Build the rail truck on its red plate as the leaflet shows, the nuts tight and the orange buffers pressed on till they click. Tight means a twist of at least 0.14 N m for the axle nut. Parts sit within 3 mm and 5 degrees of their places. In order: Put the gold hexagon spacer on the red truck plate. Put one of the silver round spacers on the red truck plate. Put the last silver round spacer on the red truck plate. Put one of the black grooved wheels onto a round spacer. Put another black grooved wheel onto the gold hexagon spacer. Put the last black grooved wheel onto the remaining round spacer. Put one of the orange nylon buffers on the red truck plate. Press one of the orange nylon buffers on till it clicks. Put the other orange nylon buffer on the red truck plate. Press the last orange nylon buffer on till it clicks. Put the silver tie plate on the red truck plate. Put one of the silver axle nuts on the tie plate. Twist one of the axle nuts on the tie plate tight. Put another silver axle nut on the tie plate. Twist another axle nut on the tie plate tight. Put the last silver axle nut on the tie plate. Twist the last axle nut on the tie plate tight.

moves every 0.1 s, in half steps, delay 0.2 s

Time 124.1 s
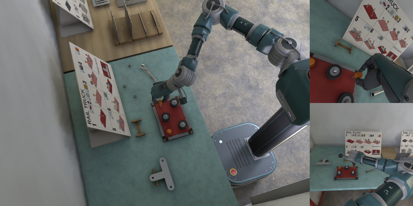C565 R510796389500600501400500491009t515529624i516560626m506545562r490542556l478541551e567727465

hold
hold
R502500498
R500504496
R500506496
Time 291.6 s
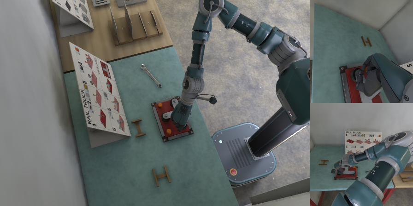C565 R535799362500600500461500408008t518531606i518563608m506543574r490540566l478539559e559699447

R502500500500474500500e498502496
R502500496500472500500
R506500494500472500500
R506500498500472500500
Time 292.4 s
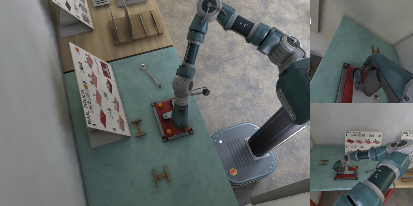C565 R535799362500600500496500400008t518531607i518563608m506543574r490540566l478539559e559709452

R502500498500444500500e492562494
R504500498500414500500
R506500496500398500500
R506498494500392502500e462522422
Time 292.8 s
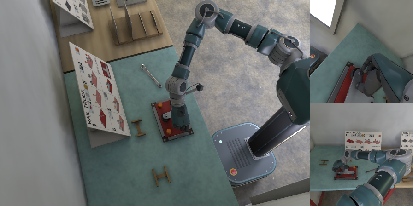C565 R535799362500600500539500408008t518531607i518563608m506543574r490540566l478539559e557722451

R506498496502390502500
R506498498502390500500e465506404
R504500500502390500500
R504500500502390502500e477490407
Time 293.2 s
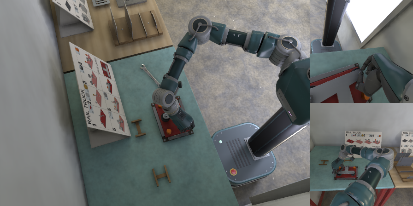C565 R536799362500600499593499464008t518531607i518563608m506543574r490540566l478539559e550726434

R504498500502390502500e484480415
R504498500502388502500
R502500502504388504500e493478434
R502498504504392504500
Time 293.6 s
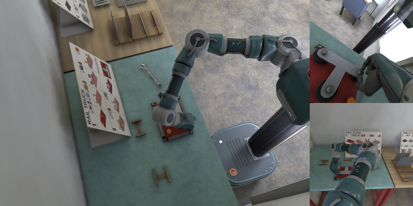C565 R537799362501600498590499543008t518531607i518563608m506543574r490540566l478539559e546724417

R500496502502426504500
R500498500502470502500
R500500500502494502500
hold
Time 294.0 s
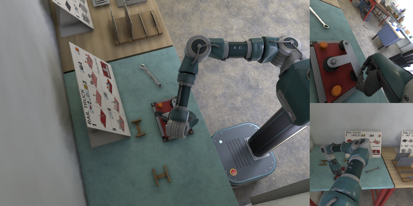C565 R537799362501600500556500583008t518531607i518563608m506543574r490540566l478539559e546721411

Rt500502500i500498500
R502500500t500505500i501495500
R502502500500502502500
Ri501495500
R502502500500502500500t500498500i500499500
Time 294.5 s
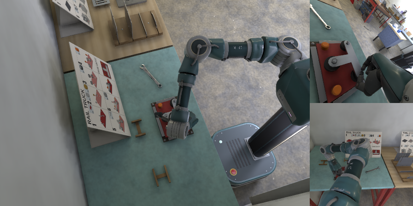C565 R536799362500600500556500583004t518533607i518561608m506543574r490540566l478539559e546721410

R502502500500502500500t500500498i500497498
R502500500500504500500t501504497i501494497m500500497r500500497l501500497
R502500498500520500500t501508496i501493496
R502498498500542500500m500500497r500500497
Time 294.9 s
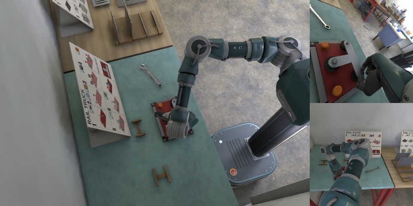C565 R536800363500600500558500582003t517533606i518558608m506543574r490540566l478539559e546721411

R502498498500568500500t501508497i501492497m500500497r500500497l501501498e501510522
R502498498498592500500m500500497l501501498
R500498496498604502500m500500497r500500497l500500498e505512552
R500500498498606500500m500500497r500500497l500500498
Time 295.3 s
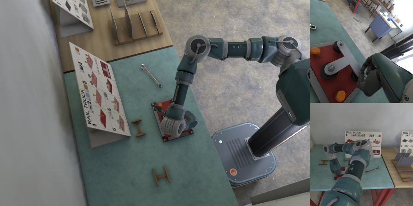C565 R536800362500600500579500562001t517534606i519557607m506543570r490540562l479540556e546723413

R500500498498606500500e514504573
R498500498498606500500t501508496m500500497r500501497l500501498
R498500498498606500500
R498500500498606502500e530494589
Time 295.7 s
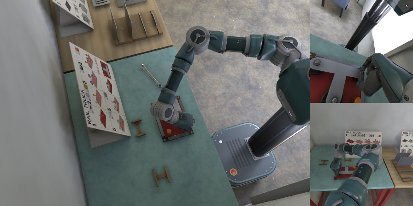C565 R536800362500600501598500479001t517534606i518557608m506543566r490540559l479540553e549724431

R498500500498606502500m500501499r500501499l500501499
R498498500498606502500e538480580
R498498500498596502500
R498500500498582502500i501492496m500501499r499502499l500500499
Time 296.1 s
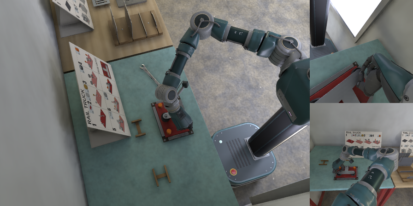C565 R535800362500600501554501416001t517535606i518557608m506544564r490541557l478541552e556722449

R498500502498572502500e517458525
R500500502498562502500
R500500500500552502500
R502498500500548500500e504482502
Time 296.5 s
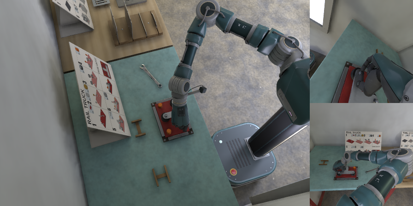C565 R535800362500600500498500400002t518535606i518557608m506545563r490543556l478542551e560713454

R502498500500546500500e509514516
R502500502500550502500
R502500502500560502500
R502500500500566500500
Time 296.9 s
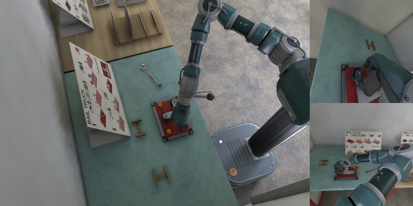C565 R535800363500600500463500407002t518534606i518557608m506545563r490543556l478542551e561714457

R502500500500574500500
R502500502500588502500
R502498500498602502500e470536449
R502498500498606500500
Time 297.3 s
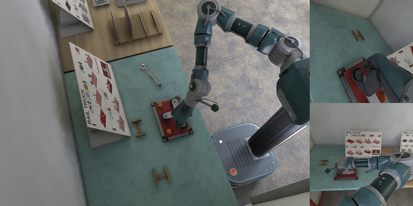C565 R535800363500600501422501438002t518534606i518557608m506545563r490543556l478542551e560724455

R502498500500608500500e458526414
R504498500502608500500
R504498500502608500500
R504500500500606500500e476514411
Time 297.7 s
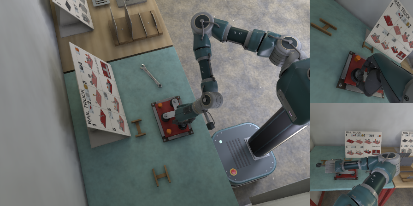C565 R536800363500600499401500511002t517534606i518557608m506545563r490543556l478542551e552731438

R504500500500606500500e475474407
R504498498502608498500e478446411
R504498498502596498500e485444431
R504498500502556498500
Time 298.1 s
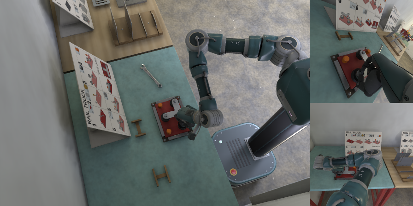C565 R536800363499600499437500578002t517534606i518557608m506545563r490543556l478542551e547728420

hold
R502498500
hold
Rt501505498i501495497
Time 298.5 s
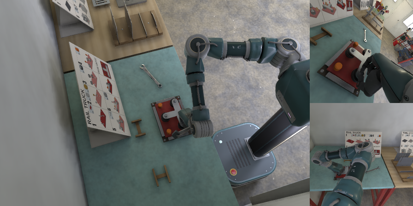C565 R536800363499600500467499594002t517534606i518557608m506545563r490543556l478542551e546725415

R502498500498502500500t500501499i500499499e500492498
R502498500498500500500t500499500i500501500e498486498
R502498500500494500500t500498500i500501500e500482498
R502498500500476500500t500498500i500502500e500474504
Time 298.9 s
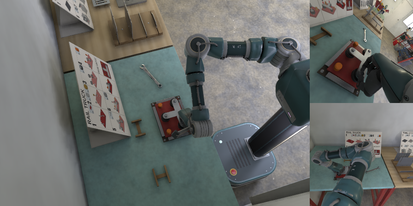C565 R536800363499600500467500594003t517533607i518558608m506545563r490543556l478542551e546723415

R500500500500438500500t500497500
R500500500502406500500t500497500i499503499
R502498502502392500500
R502498500500390500500i500501500
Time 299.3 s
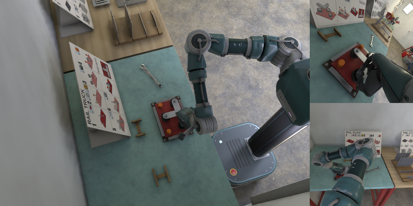C565 R536800363500600500432500573008t517530607i518560608m506545563r490543556l478542551e547718419

R500500498500390500500i500501500m500500501
R500500498500392500500t501502499i500502500m500499505r500499502l500499501
R502498498500392500500t501502500m500498507r500498506l501498505e541504608
R500498496500390500500m500498508r500499504
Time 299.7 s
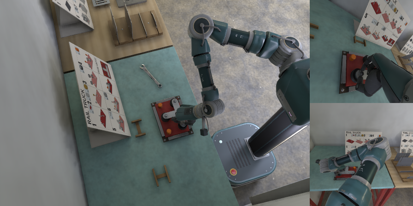C565 R535800364500600501400500502009t517529606i518562607m506545564r490543556l478541551e551713436

R500498498500390500500m500500506r501497504l501498504
R500496496498400500500m500501504r500499505l501499504
R500498496498428500500
R500498496498454500500l500501503e506466500
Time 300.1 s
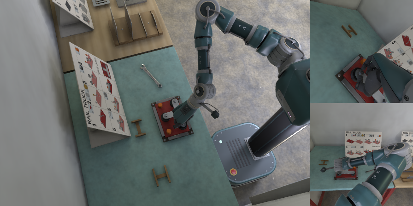C565 R535800363500600501428501430008t517531607i518564607m506543573r490540562l479539557e559711452

R500498498498466500500m500500501r500500502l500500501
R502498498498470500500l500500501
R502500498500470500500
R502500498502470498500e494456464
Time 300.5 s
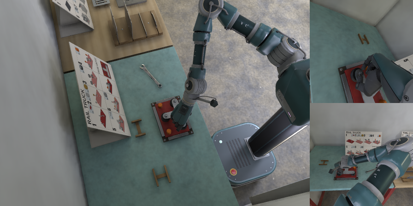C565 R535800363499600500452500412008t517531607i518564607m506544574r490540566l479539559e560704451

R500498498502470500500e497474478
R502500498500472500500e498496494
R502500498500472500500
R504500496500472500500
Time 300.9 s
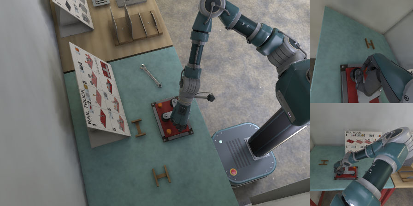C565 R535800363500600501472501404008t517531607i518564607m506544574r490540566l479539560e559698446

R506500498500472500500
R506500500500472500500e506566536
R506498498500472500500
R504498498500472500500e503552518
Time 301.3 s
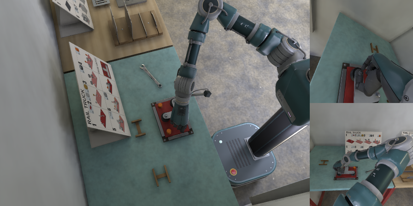C565 R535800363500600500492500400008t517531607i518564607m506544574r490540566l479539560e559709452

R502500496500462500500e498560508
R504500498500434500500e490574492
R504500498500410500500
R504500496500398500500
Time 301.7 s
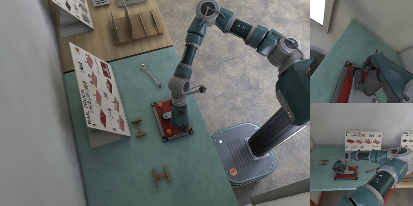C565 R535800362500600501524501403008t517531607i518564607m506544574r490540566l479539560e558721453

R506498494502392500500e462524420
R506498496502390500500
R506500498502390500500e465502404
R506502500502390502500
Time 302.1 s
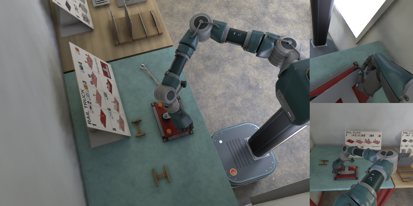C565 R535800362500600500585500448008t517531607i518564607m506544574r490540566l479539560e551728438

R504496500502388502500e477484407
R504496502504388502500
R502498500504390504500e488480422
R502502502504390504500
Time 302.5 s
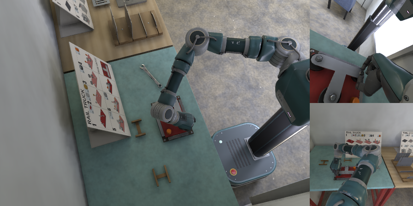C565 R536800362501600499599500516008t517531607i518564607m506544574r490540566l479539560e547727424

R502498502504400502500e496482454
R502498502502440502500
R500498500502478502500
hold
